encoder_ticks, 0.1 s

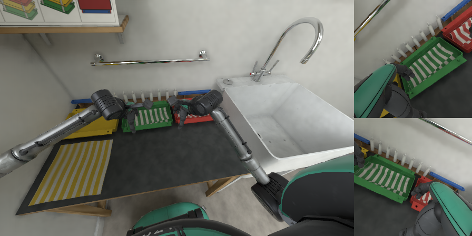R joints 17 22 -18 126 18 -87 40, 475 -122 150, 3 26 -96, 100 -8 1, 80, tips 15 -1 124, 24 94 126, 6 94 125, -10 40 66, -21 39 59. L joints 59 38 -64 114 32 -84 61, 501 70 148, -1 -1 -100, -100 8 1, 80, tips 15 1 124, 24 -94 126, 6 -94 125, -10 -40 66, -22 -39 59. Torso joints 250. Base. Head -14 42. Camera 132 -20 560, 64 -18 -75, -24 -97 3
2238,2299,1848,3482,2251,1059,2498,80,15,-1,124,24,94,126,6,94,125,-10,40,66,-21,39,59,2722,2483,1319,3350,2411,1097,2740,80,15,1,124,24,-94,126,6,-94,125,-10,-40,66,-22,-39,59,250,0,0,2048,1888,2526

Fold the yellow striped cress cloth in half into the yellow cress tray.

2239,2298,1848,3481,2251,1059,2498,80,15,-1,124,24,95,125,6,95,125,-10,40,66,-21,39,59,2722,2483,1319,3349,2411,1097,2740,80,15,1,124,24,-94,125,6,-94,125,-10,-40,66,-21,-40,59,250,1,7,2053,1888,2525
